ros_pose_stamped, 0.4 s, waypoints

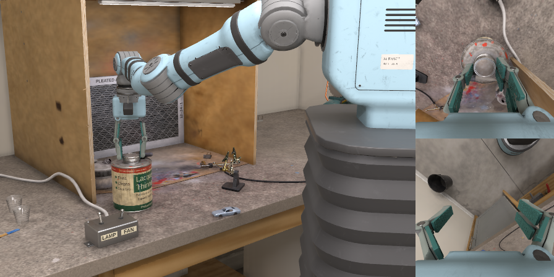R 521 -387 1126, 0 0 -100, 0 100 0, 120. L 348 592 1015, 0 0 -100, -23 97 0, 47. Camera -885 245 1353, 97 11 -23, 11 -99 0
right_pose: {position: {x: 0.5209, y: -0.3871, z: 1.1265}, orientation: {x: 0.000, y: -1.000, z: 0.000, w: 0.000}}
right_gripper: {position: 0.1199}
left_pose: {position: {x: 0.3476, y: 0.5916, z: 1.0154}, orientation: {x: 0.115, y: -0.993, z: -0.001, w: 0.001}}
left_gripper: {position: 0.0466}

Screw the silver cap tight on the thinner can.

right_pose: {position: {x: 0.5208, y: -0.3874, z: 1.1266}, orientation: {x: 0.000, y: -1.000, z: 0.000, w: 0.000}}
left_pose: {position: {x: 0.3475, y: 0.5913, z: 1.0151}, orientation: {x: -0.237, y: -0.971, z: 0.000, w: 0.001}}
left_gripper: {position: 0.0368}
